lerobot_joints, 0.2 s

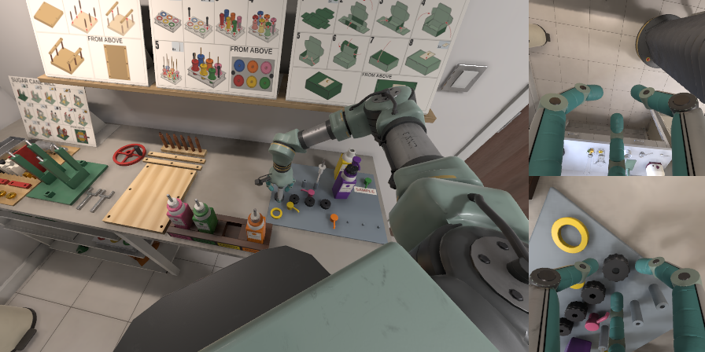R joints 85 44 -122 96 -116 65 -114, 476 -280 50, 0 0 -100, 88 -47 0, 52, tips 0 -34 147, 29 17 147, -29 17 147. L joints 14 130 14 103 -93 134 -117, 269 425 584, 0 0 -100, 5 -100 0, 40, tips 0 28 146, 24 -14 146, -24 -14 146. Torso joints 460. Head -25 50. Camera 94 -32 691, 58 -28 -77, -43 -90 0
{"right_j1.pos": 85.4, "right_j2.pos": 43.9, "right_j3.pos": -121.6, "right_j4.pos": 96.0, "right_j5.pos": -116.2, "right_j6.pos": 65.5, "right_j7.pos": -113.9, "right_grip.pos": 36, "right_thumb_x.pos": 0.0, "right_thumb_y.pos": -34.0, "right_thumb_z.pos": 146.8, "right_index_x.pos": 29.5, "right_index_y.pos": 17.1, "right_index_z.pos": 146.6, "right_middle_x.pos": -29.1, "right_middle_y.pos": 16.9, "right_middle_z.pos": 146.8, "left_j1.pos": 13.9, "left_j2.pos": 130.2, "left_j3.pos": 14.1, "left_j4.pos": 102.5, "left_j5.pos": -92.9, "left_j6.pos": 133.7, "left_j7.pos": -117.4, "left_grip.pos": 28, "left_thumb_x.pos": 0.0, "left_thumb_y.pos": 28.0, "left_thumb_z.pos": 146.4, "left_index_x.pos": 23.9, "left_index_y.pos": -14.0, "left_index_z.pos": 146.2, "left_middle_x.pos": -24.1, "left_middle_y.pos": -13.9, "left_middle_z.pos": 146.2, "t1.pos": 459.6, "pan.pos": -25.4, "tilt.pos": 50.0}

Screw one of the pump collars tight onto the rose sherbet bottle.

{"right_j1.pos": 84.0, "right_j2.pos": 43.4, "right_j3.pos": -121.5, "right_j4.pos": 94.7, "right_j5.pos": -116.5, "right_j6.pos": 64.4, "right_j7.pos": -113.7, "right_grip.pos": 37, "right_thumb_x.pos": 0.0, "right_thumb_y.pos": -34.4, "right_thumb_z.pos": 146.8, "right_index_x.pos": 28.9, "right_index_y.pos": 16.9, "right_index_z.pos": 146.6, "right_middle_x.pos": -28.7, "right_middle_y.pos": 16.2, "right_middle_z.pos": 146.8, "left_j1.pos": 13.8, "left_j2.pos": 130.2, "left_j3.pos": 14.2, "left_j4.pos": 102.5, "left_j5.pos": -92.9, "left_j6.pos": 133.7, "left_j7.pos": -117.4, "left_grip.pos": 28, "left_thumb_x.pos": 0.0, "left_thumb_y.pos": 28.2, "left_thumb_z.pos": 146.4, "left_index_x.pos": 24.3, "left_index_y.pos": -14.1, "left_index_z.pos": 146.3, "left_middle_x.pos": -24.4, "left_middle_y.pos": -14.2, "left_middle_z.pos": 146.3, "t1.pos": 459.5, "pan.pos": -25.3, "tilt.pos": 50.0}
